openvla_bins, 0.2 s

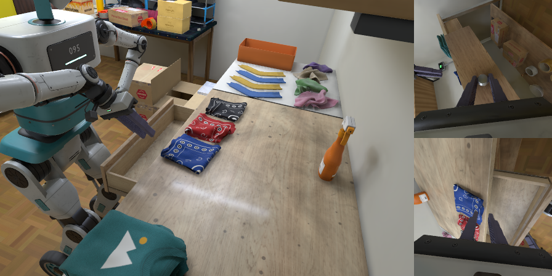R -199 -16 884, 51 55 66, -83 11 55, 30. L -309 -11 1199, 50 70 -51, 4 57 82, 34. Base. Camera 1466, 9 -81 -58

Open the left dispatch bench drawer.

128 128 128 128 128 128 60 124 127 130 128 128 128 0 128 128 128
